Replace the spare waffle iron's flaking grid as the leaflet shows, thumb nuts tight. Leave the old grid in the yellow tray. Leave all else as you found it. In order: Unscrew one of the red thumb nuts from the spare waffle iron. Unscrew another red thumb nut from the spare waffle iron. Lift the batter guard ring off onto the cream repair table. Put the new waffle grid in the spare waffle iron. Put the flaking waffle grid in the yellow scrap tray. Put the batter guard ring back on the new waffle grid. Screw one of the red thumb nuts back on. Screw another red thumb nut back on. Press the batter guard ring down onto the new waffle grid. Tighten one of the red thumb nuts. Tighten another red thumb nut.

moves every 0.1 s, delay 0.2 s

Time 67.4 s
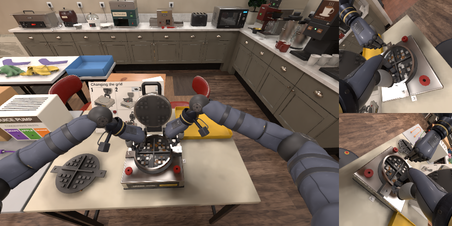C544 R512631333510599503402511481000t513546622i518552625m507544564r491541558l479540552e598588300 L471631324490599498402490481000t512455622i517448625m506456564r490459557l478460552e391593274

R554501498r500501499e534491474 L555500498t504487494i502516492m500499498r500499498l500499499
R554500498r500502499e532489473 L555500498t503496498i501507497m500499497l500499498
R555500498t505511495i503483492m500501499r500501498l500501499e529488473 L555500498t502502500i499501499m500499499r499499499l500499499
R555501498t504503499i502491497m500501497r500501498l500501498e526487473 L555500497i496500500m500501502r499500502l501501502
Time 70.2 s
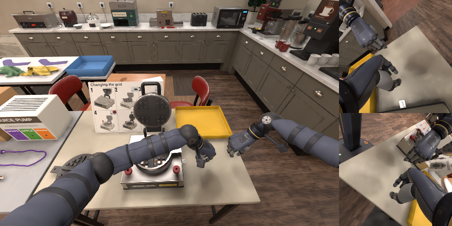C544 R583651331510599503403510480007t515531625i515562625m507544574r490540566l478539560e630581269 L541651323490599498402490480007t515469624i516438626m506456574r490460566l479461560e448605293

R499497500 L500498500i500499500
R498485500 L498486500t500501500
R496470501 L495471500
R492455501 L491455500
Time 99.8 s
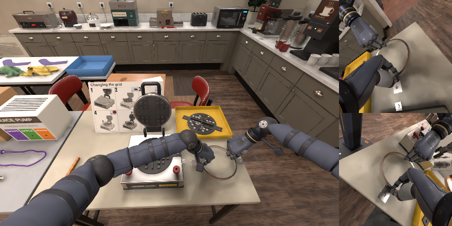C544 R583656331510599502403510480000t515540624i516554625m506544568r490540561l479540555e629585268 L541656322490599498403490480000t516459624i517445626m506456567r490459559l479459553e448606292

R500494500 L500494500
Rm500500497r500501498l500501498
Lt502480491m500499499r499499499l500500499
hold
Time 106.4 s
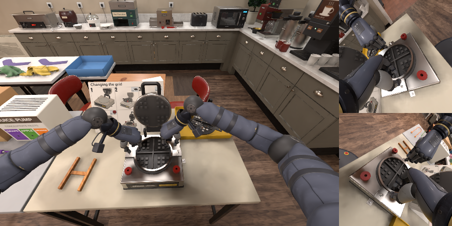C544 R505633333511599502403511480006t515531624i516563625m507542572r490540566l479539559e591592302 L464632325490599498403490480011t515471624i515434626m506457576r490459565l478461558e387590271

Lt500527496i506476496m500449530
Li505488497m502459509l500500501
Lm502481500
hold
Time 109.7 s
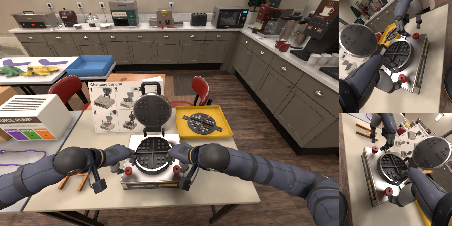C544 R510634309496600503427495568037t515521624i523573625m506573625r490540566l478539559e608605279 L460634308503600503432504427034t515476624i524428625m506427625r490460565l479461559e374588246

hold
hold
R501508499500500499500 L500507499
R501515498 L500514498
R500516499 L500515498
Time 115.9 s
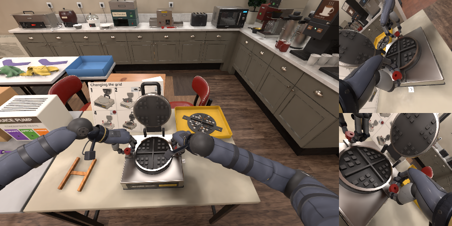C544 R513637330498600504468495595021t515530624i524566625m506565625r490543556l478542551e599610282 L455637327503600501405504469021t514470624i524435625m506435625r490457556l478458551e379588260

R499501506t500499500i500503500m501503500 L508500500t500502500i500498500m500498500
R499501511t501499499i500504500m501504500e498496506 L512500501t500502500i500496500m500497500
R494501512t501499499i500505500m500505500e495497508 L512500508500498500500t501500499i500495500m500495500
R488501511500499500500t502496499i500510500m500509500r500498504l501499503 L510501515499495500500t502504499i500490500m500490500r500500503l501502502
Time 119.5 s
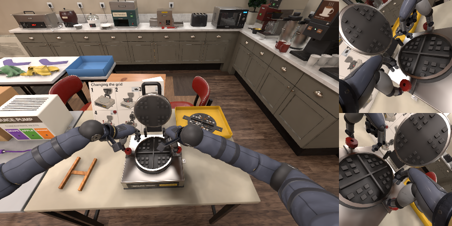C544 R505638338499600503454496589052t521509625i523576625m507576625r490540566l478539560e592609288 L460638338502600503440504420055t509494624i524423625m506424625r490459566l478461559e384592264

R521501497500497500500t492505499 L511500483500493499500t512489501
R520501487500497500500t491499500 L504501476499493500500t515496502
R512501481500496500500t493493501e517496491 L493502478499493500500t515505502
R502501480500496500500t496488502e510498494 L485503485500493500500t509513502
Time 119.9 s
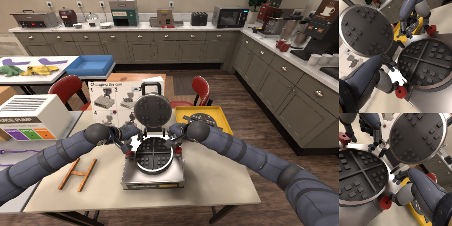C544 R511638340498600504451496587032t517529622i523576625m506576625r490540566l478539560e596607286 L463637334503600504448505415032t509470622i524423625m506424625r490459566l478461559e386595263

R491501483500497500500t500488502e500502498 L480502496500493500500t503514502
R484501487500497500500t503490501 L479502504500493500500t498513501
R481501494500497500500t507494501 L483501511500493501500t495511501
R482500502500497500500t509499501 L488501515500493501500t490505500
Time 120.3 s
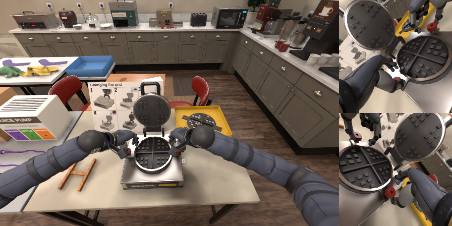C544 R511638334498600504447495584045t507516624i523576625m506576625r490540566l478539560e600607285 L458637331502600504457504410042t527480624i524423625m506424625r490459566l478461559e382595259

R485500511500497500500t508503501 L498501518500493500500t489499500
R490500518500497500500t506507500 L507500520500493500500t491494499
R498500520500497500500t503510500 L513500515501494500500t494490499
R508500518500498500500t499511499 L518500507501494500500t499487499
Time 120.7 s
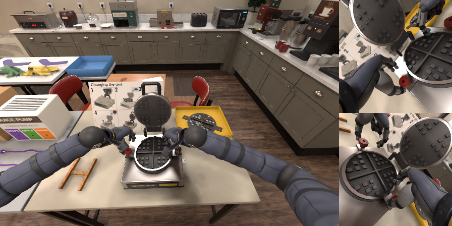C544 R505638335498600504443496582053t517508625i523576625m506576625r490540566l478539560e596608288 L455638337501600503467504406057t515495625i524423625m506424625r490459566l478461559e383596260

R516500510500497501500t495509499 L518500496500493500500t504488500
R521500501500497501500t493504499 L515500486500493500500t509491501
R520501492501497500500t491498500 L508501479500493500500t511498501
R515502484500497500500t493492501 L500501477500493500500t511506502
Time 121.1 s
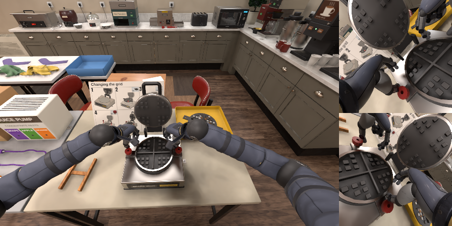C544 R508638340497600503439496579036t522525623i523576625m506576625r490540566l478539560e597606288 L460637339501600504477504403039t506477622i524423625m506424625r490459566l478461559e390600264

R506502480500497500500t496488502 L491502481499493500500t508513503
R496501480500497499500t500486502 L484503487499493500500t502517503
R492500486500497499500t503489501 L483503493500495500500t497517502
Rt506493501 Lt493514501
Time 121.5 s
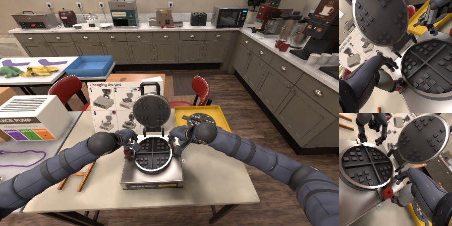C544 R511638335497600504436495577039t509522623i523576625m506576625r490540566l478539560e601604285 L458637332501600504487504401035t523473623i524423625m506424625r490459566l478461559e387601261

Rt506497500 Lt492508500
Rt504500500 Lt493502500
Rt503502500 Lt496496500
R502500500t502503500 L501499500t498494500
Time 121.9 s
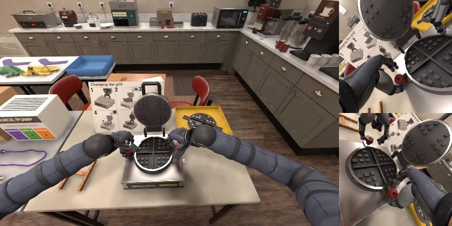C544 R510638332498600504434496575049t514511624i523576625m506576625r490540566l478539560e602605285 L456638331501600504490504401051t518489625i524423625m506424625r490459566l478461559e387601259

R498500499t501504500 L498500501500499500500
R490500496500499500500t500505500 L491500504500497500500t500496500
R484500497500498500500t500505500 L487500509500494500500t500496500e497495501
R483500505500497500500t501506500 L489500515500493500500t499494499
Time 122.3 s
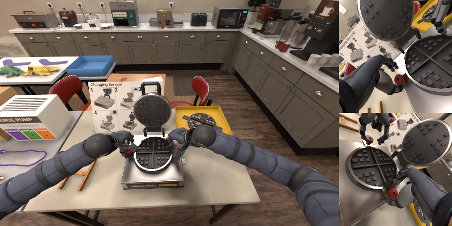C544 R510638332498600504434496575048t516513624i523576625m506576625r490540566l478539560e602605285 L455638331501600504491504401048t515486625i524423625m506424625r490459566l478461559e386601259

R486500513500497500500t500507500 L496500519500493500500t499493499
R492500518500497501500 L505500520500493500500t500492499
R501500520500497501500t498507499 L512500515500493500500t502493499
R511500516500497500500t496505499 L517499506501494500500t504494500
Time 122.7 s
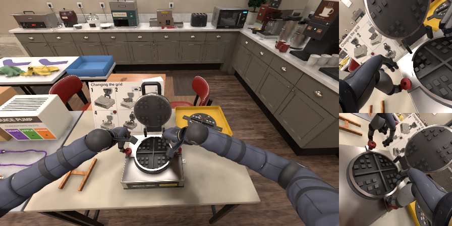C544 R503638335497600503431496572045t518516625i523576625m506576625r490540566l478539560e597606288 L452638338500600504501504400047t512485624i524423625m506424625r490459566l478461559e388600261

R518501507500497500500t495500499 L518500495500494500500
R520500497500497500500t496497500 L514500485500493500500t505502501
R518501489500497500500t496493501 L507500480500493500500t503505501
R511501483500497500500t499491501 L499501479500493501500t502510501
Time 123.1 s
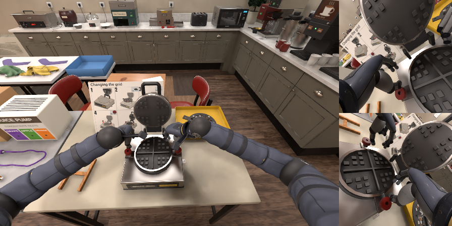C544 R507638339497600503428496569035t515526623i523576625m506576625r490540566l478539560e598604289 L457638338500600504511504401036t515474623i524423625m506424625r490459566l478461559e394604266

R502501480500497500500t501489502 L491502482500493501500t498513501
R493501480500497500500t503490501 L483501488500493500500t495513501
R486500484500497500500t506492501e495501503 L478501495500493500500t492511501
R481500491499497500500t508497501 L478501502500493501500t490505500
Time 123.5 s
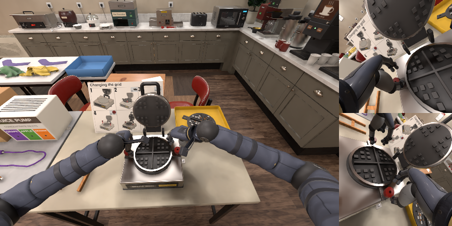C544 R511638334497600503425495566043t509518624i523576625m506576625r490540566l478539560e603603285 L456638331499600504521504402042t523480624i524423625m506424625r490459566l478461559e394607263

R481500501499497500500t506501500 L483501510500494500500t491499500
R484501511500497500500t504503500 L491500518500494500500t497496500
R490500517500497500500t502505500 L499500519500493500500t501495500e510500514
R500500518500497500500t499505500 L508500516500493500500t503495500
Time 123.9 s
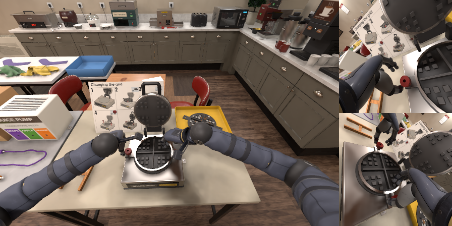C544 R504638332497600502422496562049t517512625i523576625m507576625r490540566l478539560e601604288 L449638334499600504531504405050t513488624i524423625m506424625r490459566l478461559e392606261

R508500516t495507500 L514500509500494500500t505496500
R517501510500497500500t493503499 L518500500500494500500t506498500
R523501502500497500500t491499500 L519500491500493500500t507501501
R522502492500497500500t493495500 L516501484500493501500t508506501
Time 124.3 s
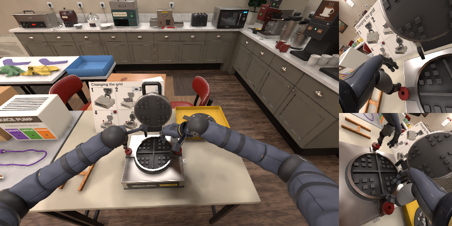C544 R504638338497600503420496559040t520521624i523576625m506576625r490540566l478539560e598602291 L452638339499600504541504409040t510479624i524423625m506424625r490459566l478461559e398607267

R518503485500497500500t493488501 L510502479499494501500t508512502
R508502479500497500500t499486501 L503502477499494500500t507519503
R503501479500497499500t502487501 L498503477499494499500t504527504
R504501482498498497500t506490501 L501504478496497498500t498533504
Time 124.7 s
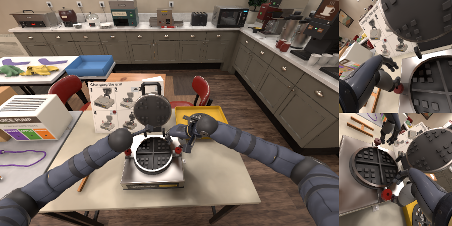C544 R510638335496600502417496556038t509523623i523576625m506576625r490540566l478539560e604600287 L455637334498600504550505414025t519463621i524423625m506424625r490459566l478461559e402610268

R506499488498499497500t506499501i500496501m500496501 L505504480495500498500t491515506i499505500m500505500
R506498493m500496500 L507504482t486513506
Rt502502500i500501500m500495500 L506503483t486515507i500505500m500505500
Ri500500499m500495500 Lt486516508i500505500m500505500
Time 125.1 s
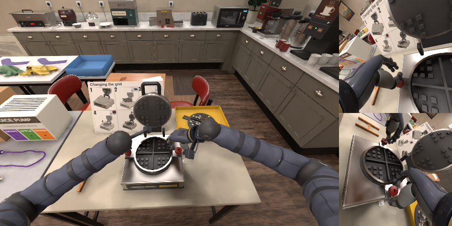C544 R512639329499600500415499553048t514513624i524577626m506574625r490540566l478539560e607600285 L455637330500600502555501416012t529453617i524426625m506426625r490459566l478461559e403611265

Rm500495500 Lt486518509i500505500m500505500
R501499497500501499500i499499500m500495500 Lt486517509i500505500m500505500
Ri499499500m500495500 Lt486516508i500505500m500505500
Ri499499500m500495500 Lt486516508i500505500m500505500
